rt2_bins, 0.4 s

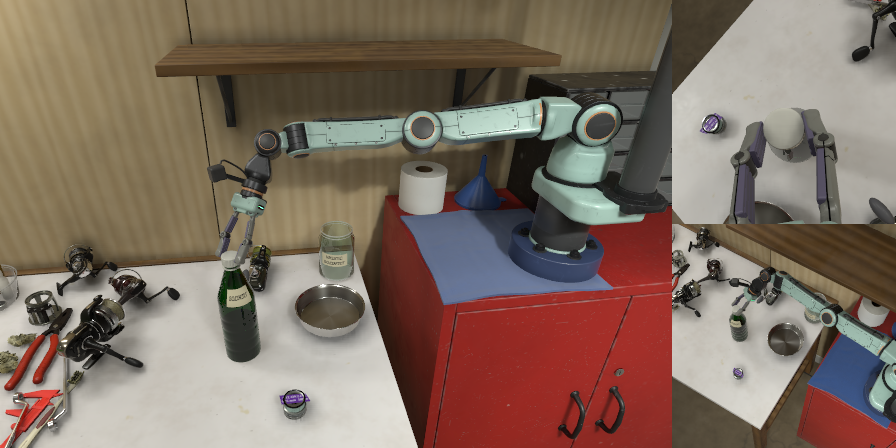R 631 11 233, 38 48 -79, 79 -61 1, 30. Camera 544 698 661, -12 -86 -49, -99 14 0

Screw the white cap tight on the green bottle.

0 127 130 123 127 128 71 254
